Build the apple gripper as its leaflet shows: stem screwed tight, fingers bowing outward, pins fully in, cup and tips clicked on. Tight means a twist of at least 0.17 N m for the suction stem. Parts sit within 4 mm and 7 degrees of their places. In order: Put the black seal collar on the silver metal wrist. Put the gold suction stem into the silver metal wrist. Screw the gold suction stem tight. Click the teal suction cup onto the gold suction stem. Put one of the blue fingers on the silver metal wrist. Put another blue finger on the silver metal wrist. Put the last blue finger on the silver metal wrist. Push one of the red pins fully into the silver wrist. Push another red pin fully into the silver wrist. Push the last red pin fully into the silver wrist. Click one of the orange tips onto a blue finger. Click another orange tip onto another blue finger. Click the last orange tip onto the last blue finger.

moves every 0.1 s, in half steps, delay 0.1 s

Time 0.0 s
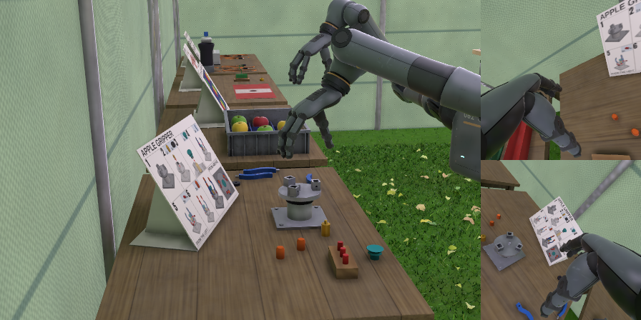C518 R555571689499600500408499461096t517487622i529606624m506607625r482607621e638584723 L537588557501600500592499540096t517513622i529394623m506393625r482393621e625557508

hold
Rm500498500
Rm500481499r501490501
Rm500456486r504458495
Ri500499500m500444464r505437468
Rm500458457r504448448
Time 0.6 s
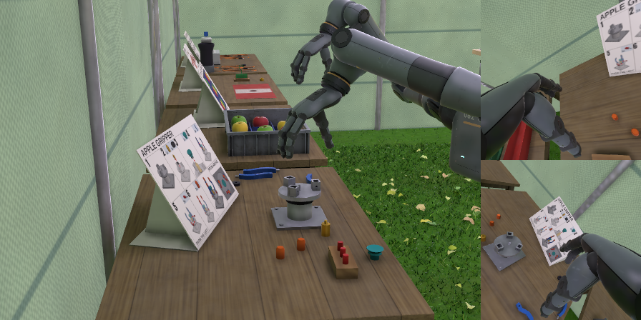C518 R555571689499600500408499461080t517487622i529606624m506563610r486564614e638584723 L537588557501600500592499540096t517513622i529394623m506393625r482393621e625557508

Rr501476454
Rm500495486r500496476
Rm500498494r500500492
Rm500500495
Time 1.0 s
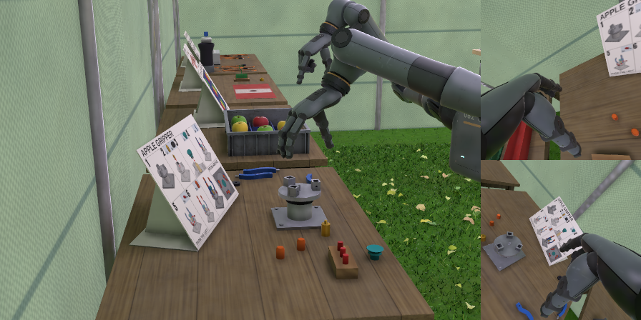C518 R555571689499600500408499461071t517487622i529605624m506543579r487540568e638584723 L537588557501600500592499540096t517513622i529394623m506393625r482393621e625557508

Re493506498
Re485518498
Re476526496
R501500502e474526495
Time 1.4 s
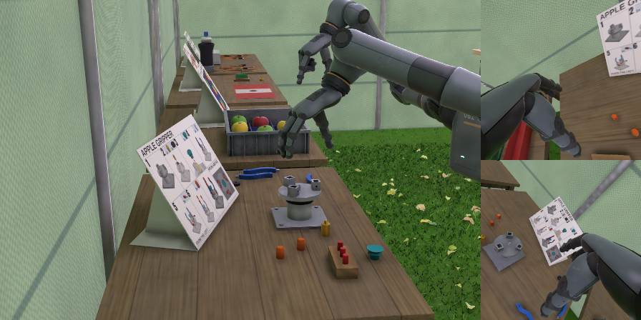C518 R555571689499600500408499460071t517487622i529605624m506544575r487540567e635587722 L537588557501600500592499540096t517513622i529394623m506393625r482393621e625557508

Re471528493
R500502500t500504501i499491501e473522493
R494510502t500509502i499486502
R483520505t500511501i499485501
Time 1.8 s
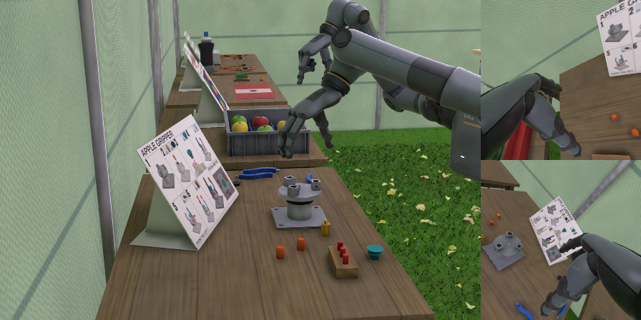C518 R554572689499600500408499460063t517491623i528597625m506544575r487540567e630591721 L537588557501600500592499540096t517513622i529394623m506393625r482393621e625557508

R468536513500498500500t500512500i499487500
R455554518t500512500i499489500
R440572522500496500500t500512500i499489500
R428584525500494500500t500513500i500495500
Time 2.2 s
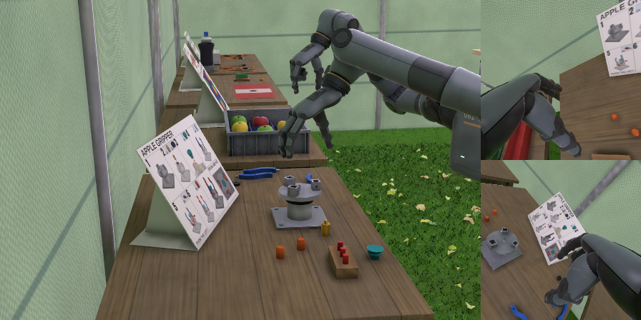C518 R545583692500600500409500459040t517506623i527581625m506544575r487540567e631593721 L537588557501600500592499540096t517513622i529394623m506393625r482393621e625557508

R423588529501494502500t500505500i500496500
R421588529501494502500t500503500
R418586528499494502500t500502500e482492496
R416584528499494502500e474484495
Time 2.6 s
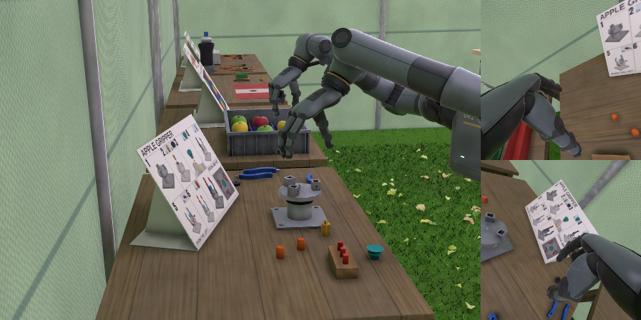C518 R528602698500600499411500454031t517513624i526577625m506544575r487540567e628593720 L537588557501600500592499540096t517513622i529394623m506393625r482393621e625557508

R417582530501494504500t500501500i500498500e463482491
R417582530501494504500t500505500i499493499m500500498r500500498e453480488
R424574526501494502500t500501500i500501500m500501500r500501500
R436562523499496502500i500502500m500500501r500501500
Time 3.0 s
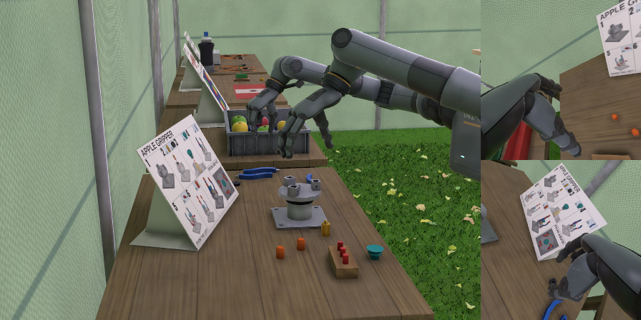C518 R511619704501600499414500450026t517516624i526573625m506544574r487540566e618588717 L537588557501600500592499540096t517513622i529394623m506393625r482393621e625557508

R447546518499498504500m500500501r500500501
R457538516501498504500
R460538515501496504500
R458550515
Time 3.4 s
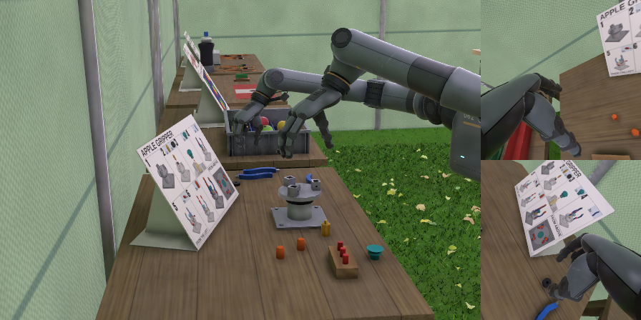C518 R501629708499600500415499447029t517515623i526577625m506544575r487540567e608589713 L537588557501600500592499540096t517513622i529394623m506393625r482393621e625557508

R449572520499498502500
R449588520498496501500
R463586510500496500500
R482572503
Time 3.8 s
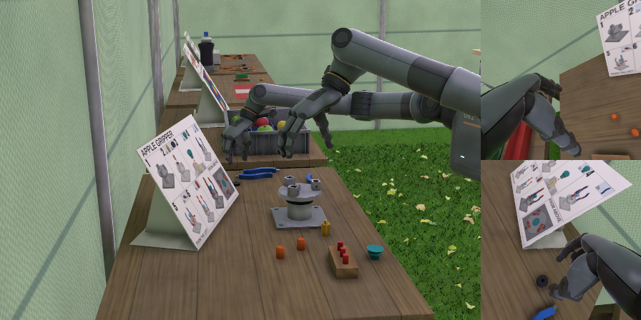C518 R491646711500600499416499445029t517515623i526577625m506544575r487540567e596598703 L537588557501600500592499540096t517513622i529394623m506393625r482393621e625557508

R497546503
R501526502501500502500t500501500i500499500
Rt500506500i500495500m500500499r500500499
R500504500t500502500i500499500m500499500r500500499
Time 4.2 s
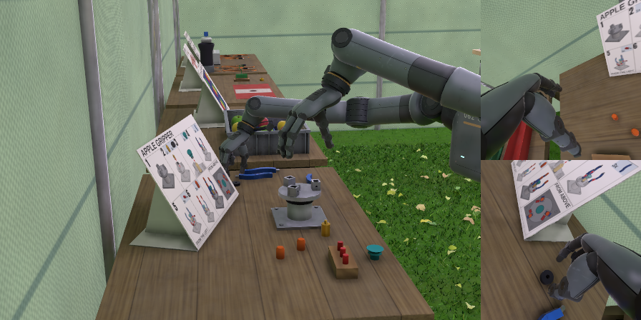C518 R491653711499600499417499445027t517517624i526576625m506544575r487540567e594601701 L537588557501600500592499540096t517513622i529394623m506393625r482393621e625557508

Rm500499500r500499500
Ri500501500m500500501r500500501
hold
hold
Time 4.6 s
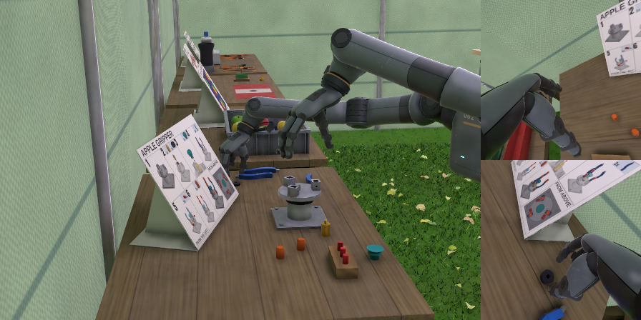C518 R491653711499600499417499445025t517517624i526575625m506544575r487540567e594601701 L537588557501600500592499540096t517513622i529394623m506393625r482393621e625557508

R500504500
R502510499
R502518499
R502524499
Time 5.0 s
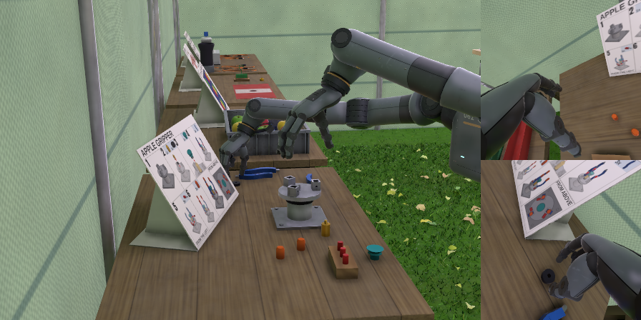C518 R491655712499600499417499445026t517517623i526575625m506544575r487540567e594602701 L537588557501600500592499540096t517513622i529394623m506393625r482393621e625557508

R501528498
R499528498502500499500
R500522500
R500512500
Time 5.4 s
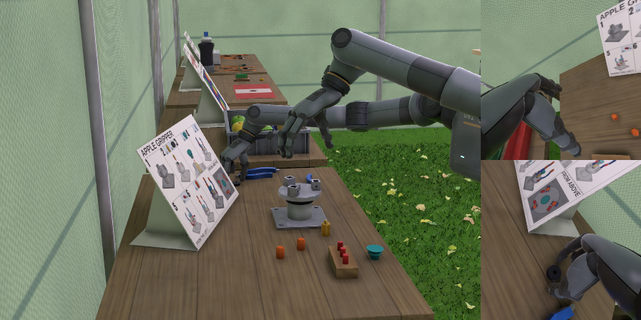C518 R491660711499600500417499445026t517517623i526575625m506544575r487540567e594604699 L537588557501600500592499540096t517513622i529394623m506393625r482393621e625557508

R502508499
hold
hold
hold
R501504502
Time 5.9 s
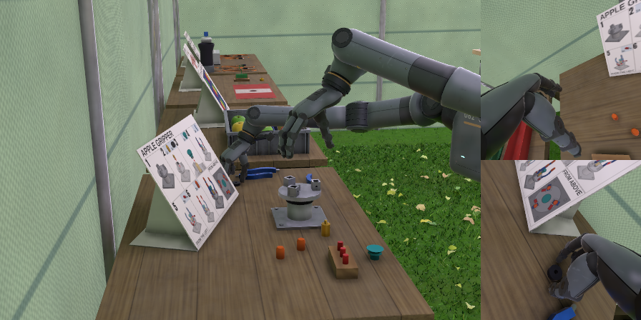C518 R491660711499600500417499445025t516517623i526575625m506544575r487540567e594604699 L537588557501600500592499540096t517513622i529394623m506393625r482393621e625557508

R502502501
hold
Rt501503500i500497500
Rt500505500i499495500
hold
